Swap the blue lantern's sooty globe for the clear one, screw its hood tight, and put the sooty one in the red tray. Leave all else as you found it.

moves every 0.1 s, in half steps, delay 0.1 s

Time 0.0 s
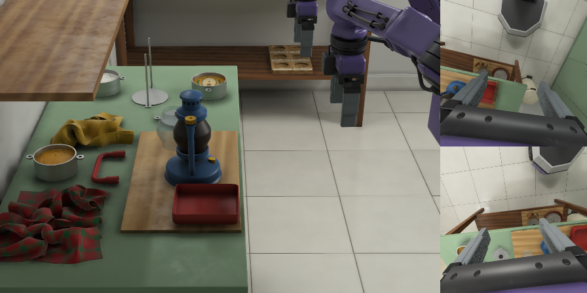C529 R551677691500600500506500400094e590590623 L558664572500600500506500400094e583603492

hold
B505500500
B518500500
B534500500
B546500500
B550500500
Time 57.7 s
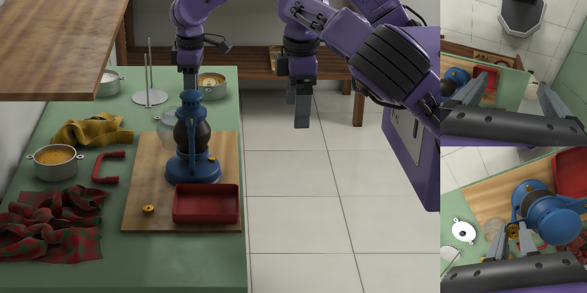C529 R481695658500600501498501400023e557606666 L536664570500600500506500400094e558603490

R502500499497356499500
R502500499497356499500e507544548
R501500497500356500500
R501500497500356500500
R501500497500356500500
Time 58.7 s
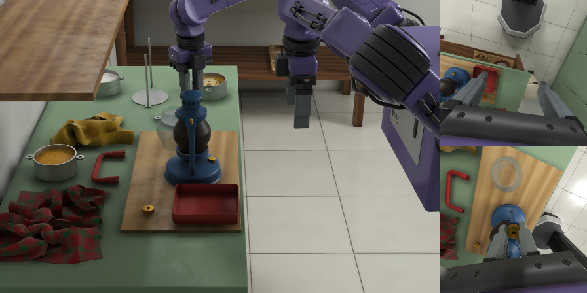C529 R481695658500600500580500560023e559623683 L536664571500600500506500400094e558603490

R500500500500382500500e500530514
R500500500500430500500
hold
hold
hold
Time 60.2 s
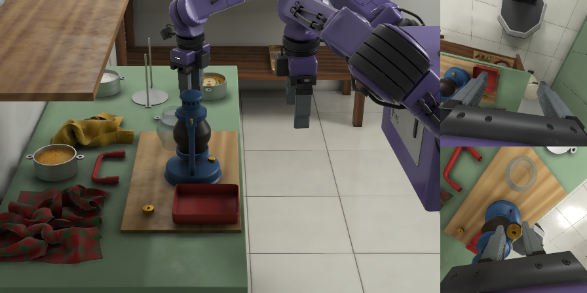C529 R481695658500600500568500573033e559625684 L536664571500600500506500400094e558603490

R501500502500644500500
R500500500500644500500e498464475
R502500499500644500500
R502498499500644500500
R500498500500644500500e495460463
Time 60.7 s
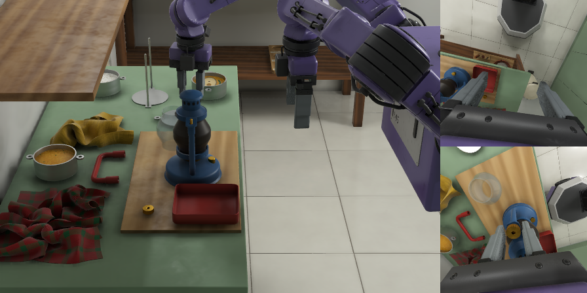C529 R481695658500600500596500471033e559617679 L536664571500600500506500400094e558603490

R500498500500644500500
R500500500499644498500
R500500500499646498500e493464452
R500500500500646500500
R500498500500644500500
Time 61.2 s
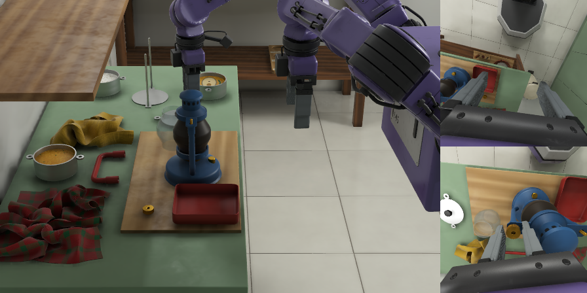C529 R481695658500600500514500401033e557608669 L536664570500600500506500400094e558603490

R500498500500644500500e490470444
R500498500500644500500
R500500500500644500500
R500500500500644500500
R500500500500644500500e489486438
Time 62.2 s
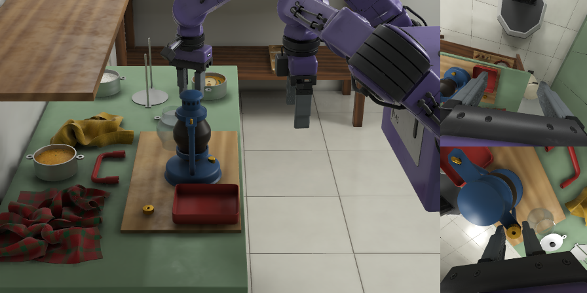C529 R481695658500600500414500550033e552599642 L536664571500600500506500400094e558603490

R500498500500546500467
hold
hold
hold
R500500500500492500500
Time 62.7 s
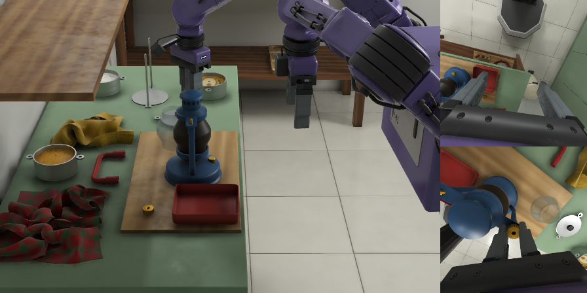C529 R481695658500600500433500574023e551600637 L536664571500600500506500400094e558603490

R500500500500450500500e506498527
R500500500500402500500
R500500500500368500500
R500500500500358500500
R500500500500356500500
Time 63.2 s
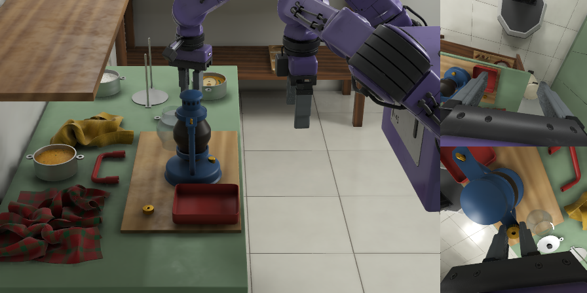C529 R481695658500600500403500524023e552599643 L536664570500600500506500400094e558603490

R500500500500356500500e514512570
R500500500500356500500
R500500500498356501500
R500500500499356498500
R500500500499356498500
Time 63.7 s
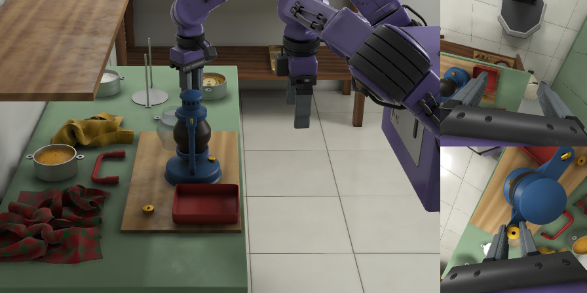C529 R481695658500600500428500431023e556602657 L536664571500600500506500400094e558603490

R499500498500356500500e510534563
R499500498500356500500
R499500498500356500500
R502500499499356498500
R502500499500354500500e505542549
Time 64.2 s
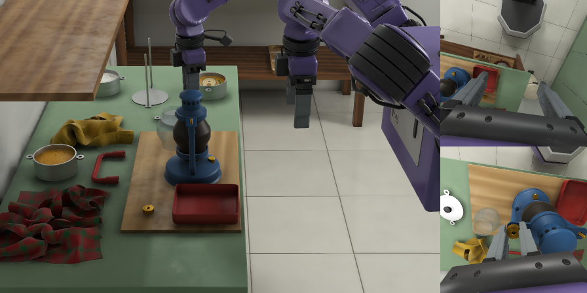C529 R481695658500600500541500409023e558609670 L536664571500600500506500400094e558603490

R501500497500354500500
R501500497500356500500
R501500497500356500500e503542534
R501500497500356500500
R501500497500356500500
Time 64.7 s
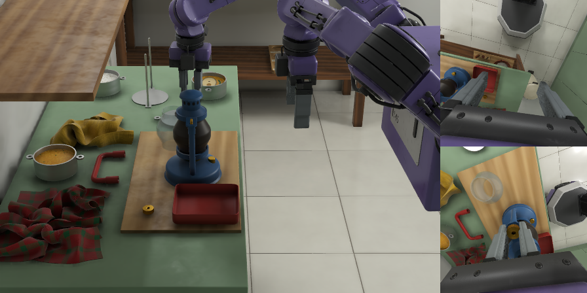C529 R481695658500600501600500498023e559617679 L536664571500600500506500400094e558603490

R501500497499356498500
R502500499499356498500e502538522
R502500499499354498500
R502500499500362500500
R502500499500404500500
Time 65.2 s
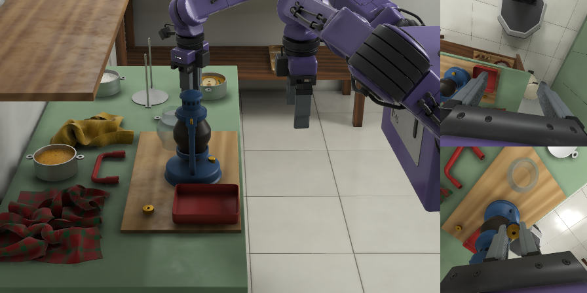C529 R481695658500600500545500589023e559626685 L536664571500600500506500400094e558603490

hold
hold
hold
hold
R502500499500500500510
hold
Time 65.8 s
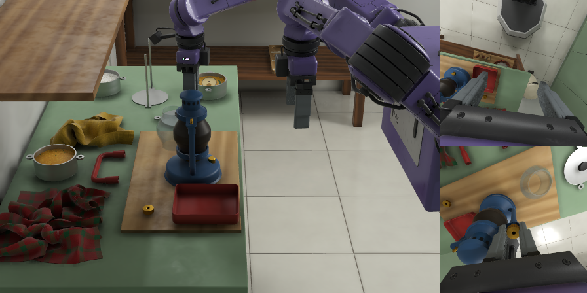C529 R481695658500600500516500599023e559628686 L536664570500600500506500400094e558603490

hold
hold
R500500500500526500500
R500500500500574500500
R500498500500618500500e500478488
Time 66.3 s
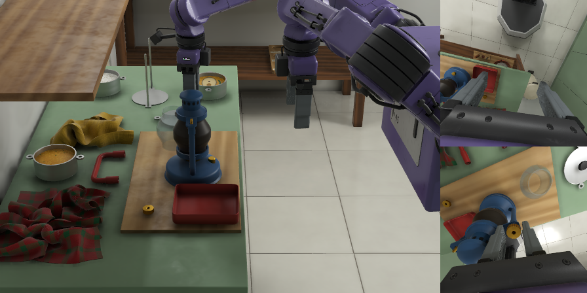C529 R481695658500600500520500598033e559628686 L536664571500600500506500400094e558603490

R500498500500640500500
R500498500500644500500
R500500500500644500500e499466479
R500500500500644500500
R500500500500644500500
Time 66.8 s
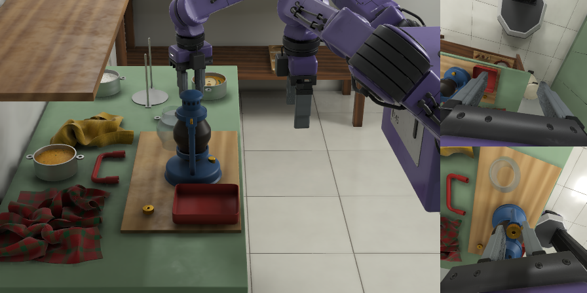C529 R481695658500600500593500536033e559621682 L536664571500600500506500400094e558603490

R500498500500644500500e498462471
R502498499500644500500
R502500499500644500500
R500500500500644500500e494460458
R500498500500646500500
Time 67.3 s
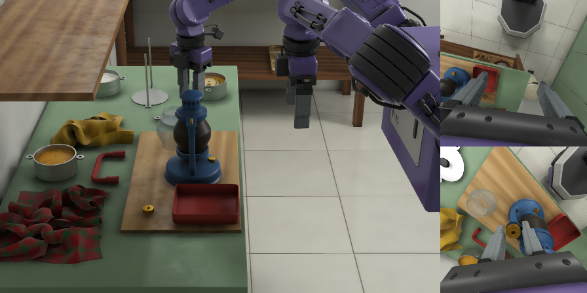C529 R481695658500600500581500441033e558613675 L536664571500600500506500400094e558603490

R500498500500646500500
R500498500500644500500e492466448
R500500500500644500500
R500500500500644500500
R500500500500644500500
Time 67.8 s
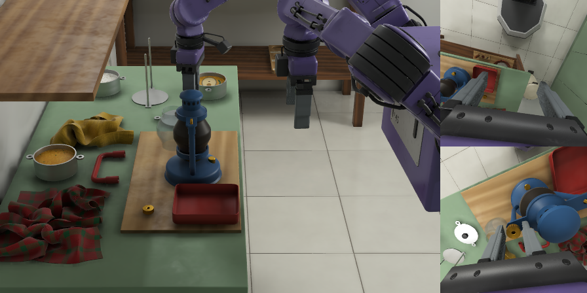C529 R481695658500600500470500405033e557605664 L536664570500600500506500400094e558603490

R500498500500644500500e490478440
R500500500500644500500
R500500500500644500500
R500500500500644500500
R500500500500644500500e488494441
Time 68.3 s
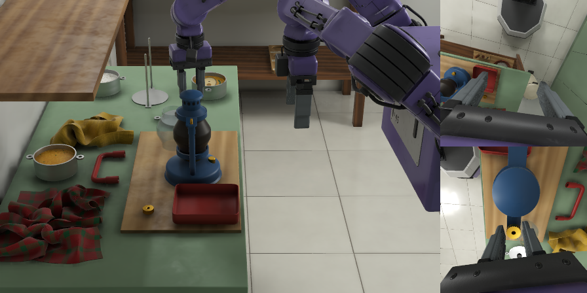C529 R481695658500600500401500486033e554600649 L536664570500600500506500400094e558603490

R502500499500644500500
R502500499500616500500
R500500500501570502500
R500500500500526500467
R500500500
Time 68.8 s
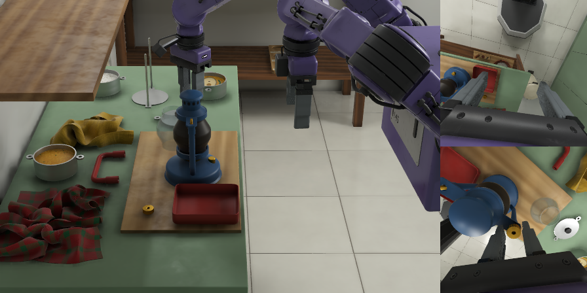C529 R481695658500600500431500572033e551599638 L536664570500600500506500400094e558603490

hold
hold
R500500500500472500500
R500500500500426500500
R500500500500384500500
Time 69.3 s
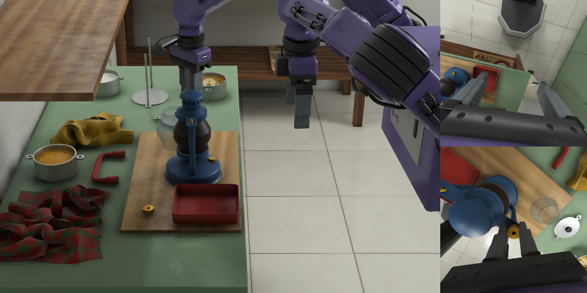C529 R481695658500600500426500568023e551599638 L536664570500600500506500400094e558603490

R500500500500362500500e514502562
R500500500500356500500
R500500500500356500500
R500500500500356500500
R500500500500356500500e513520568
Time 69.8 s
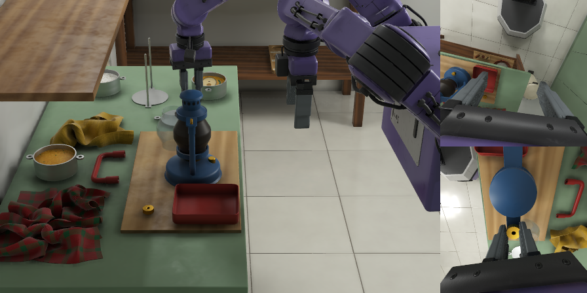C529 R481695658500600500405500469023e554600650 L536664571500600500506500400094e558603490

R500500500500356500500
R500500500500356500500
R500500500500356500500
R499500498500356500500e508536559
R499500498500354500500
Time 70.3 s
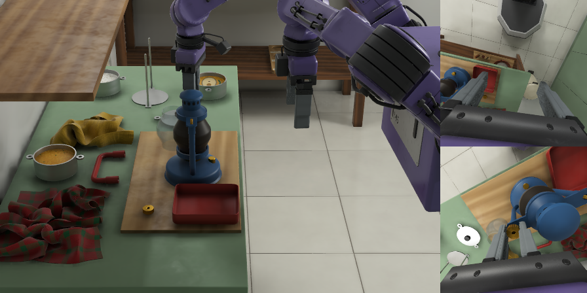C529 R481695658500600500486500401023e557605664 L536664571500600500506500400094e558603490

R500500500500356500500
R502500499500356500500
R502500499500356500500e505542544
R501500497500356500500
R501500497500356500500
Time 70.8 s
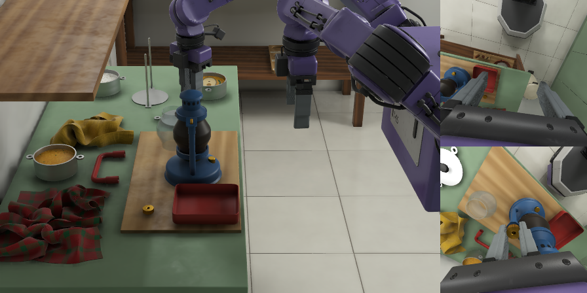C529 R481695658500600500577500436023e559613676 L536664571500600500506500400094e558603490

R501500497500356500500e502542532
R501500497500354500500
R502500499500354500500
R502500499500356500500
R502500499500356500500e500536519
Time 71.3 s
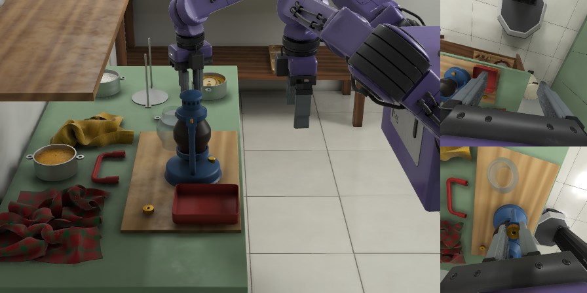C529 R481695658500600500586500552023e559622683 L536664571500600500506500400094e558603490

R502500499500356500500
R500492500500382500500
R500478500500430500500
R500472500
R502478499500494500500
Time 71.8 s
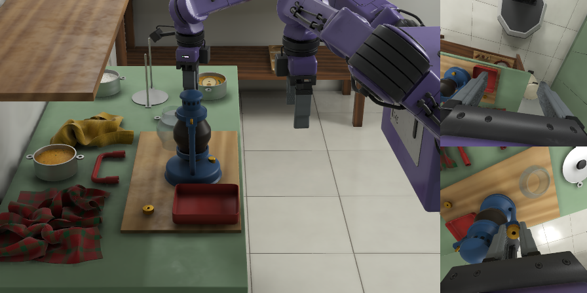C529 R481693658500600500517500599023e559628686 L536664571500600500506500400094e558603490

hold
hold
hold
R502468496500526500500
R506434491500552500500
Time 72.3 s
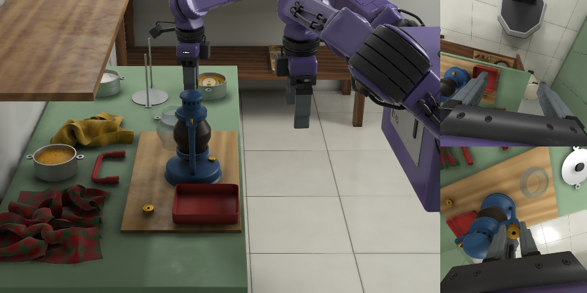C529 R481691658500600500517500599023e560627686 L536664571500600500506500400094e558603490

R517408475500576500500e516452487
R534408457500586500500e522446486
R554438429500596500500e529446486
R570476409499604498500e532446484
R575518392499610498500e523446476
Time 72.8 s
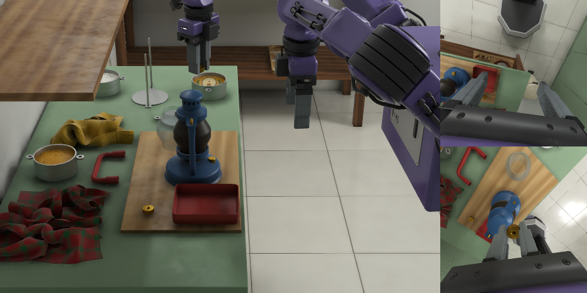C529 R487674649499600500571501571023e564617683 L536664571500600500506500400094e558603490

R570546383499616498500e507444460
R547570377499618498500e480446437
R519586378499620498500e456452410
R482596388499620498500e430468388
R449602402498620501500e415490376
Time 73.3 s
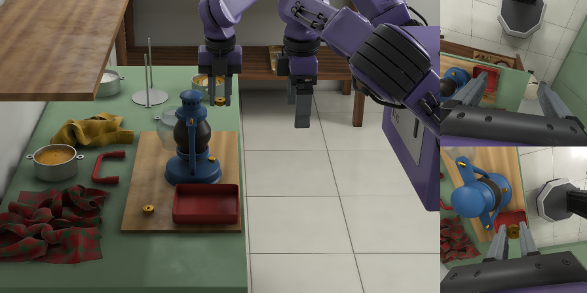C529 R498687623500600501599500489023e563605672 L536664571500600500506500400094e558603490

R416600426498620501500e409518378
R392594451498620501500e411542384
R373580480499620503500e416564400
R363570503499620503500
R368576517499620503500
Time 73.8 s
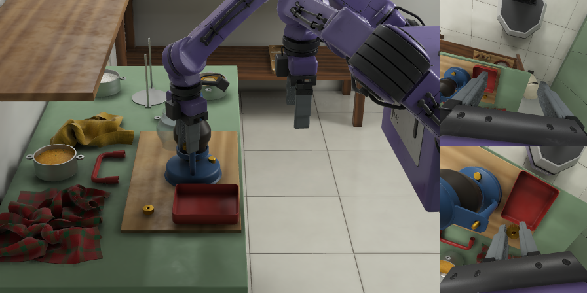C529 R477707611501600501550500413023e544609646 L536664570500600500506500400094e558603490

R378590522499620503500
R405612519500618504500
R432624513502612503500
R464616507502592503500
R482592502499566503500
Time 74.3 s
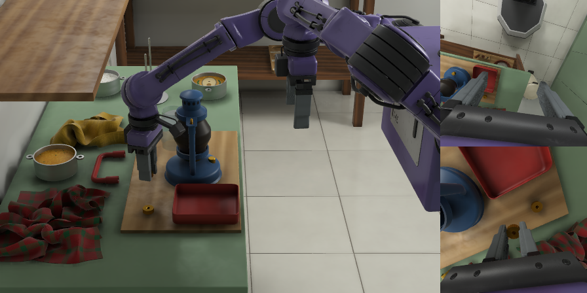C529 R455729615501600500463501407023e530636631 L536664570500600500506500400094e558603490

R494564502499536503500
R498546501
R500526500
hold
hold
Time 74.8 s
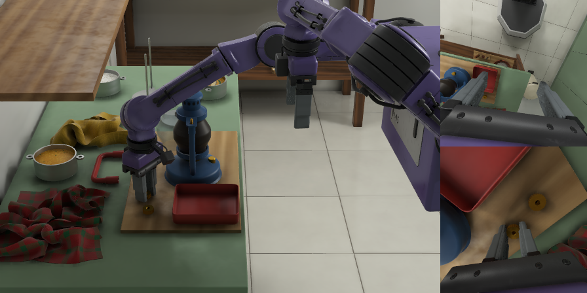C529 R454741615500600500443500418023e528649628 L536664571500600500506500400094e558603490

R502500499500500500500
hold
R500500500500502500514
hold
R500500500500500500500
hold
R500496500500498500500
R500470500500488500500
